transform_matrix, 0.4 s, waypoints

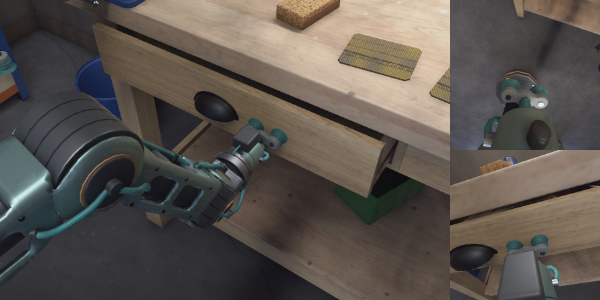R 794 -291 37, 100 1 -1, 1 -100 0, 40. L 528 42 207, 0 0 -100, 0 -100 0, 40. Camera 254 -603 639, 54 42 -73, 58 -81 -3
right matrix: 0.006 0.007 1.000 0.794 0.001 -1.000 0.007 -0.291 1.000 0.001 -0.006 0.037; gripper: 0.040
left matrix: 1.000 0.001 0.004 0.528 0.001 -1.000 0.000 0.042 0.004 0.000 -1.000 0.207; gripper: 0.040

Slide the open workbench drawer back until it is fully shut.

right matrix: 0.009 0.006 1.000 0.864 -0.001 -1.000 0.006 -0.290 1.000 -0.001 -0.009 0.033
left matrix: 1.000 0.001 0.000 0.531 0.001 -1.000 0.000 0.042 0.000 0.000 -1.000 0.205
